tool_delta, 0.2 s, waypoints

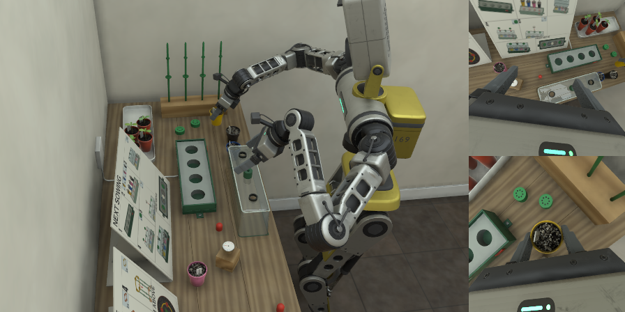R -10 1135 1568, -44 88 16, 34 0 94, 56. L 79 895 1033, -61 77 19, 30 0 95, 110. Base. Camera 1231, 4 65 76, 100 -5 0

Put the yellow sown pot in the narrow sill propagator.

R493447488507500488490 L500500500
